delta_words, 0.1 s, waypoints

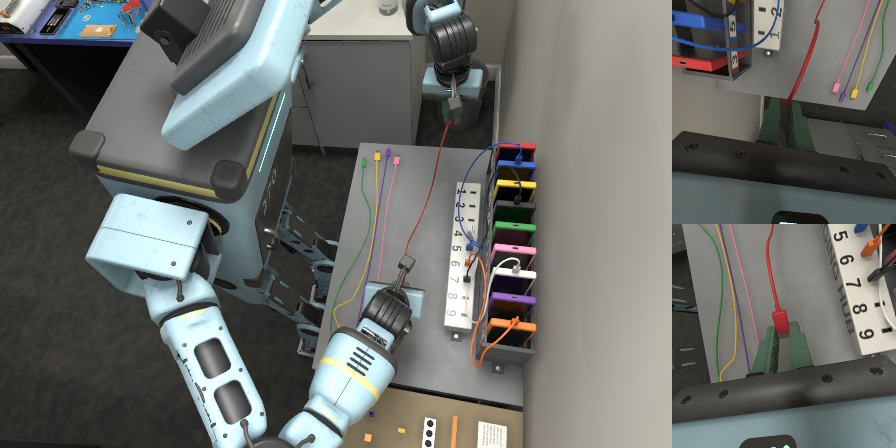R -9 926 340, 13 83 55, 97 0 -23, 14. L 133 794 681, 6 100 -1, -95 6 29, 11. Base. Camera 1025, -14 87 48, 99 16 0

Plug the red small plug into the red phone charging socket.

R right 25 down 4 away 45 tipaway 11 ccw 1 tipright 3 close 14 L right 61 up 32 near 14 tipnear 16 ccw 3 tipleft 6 close 10 B500500500
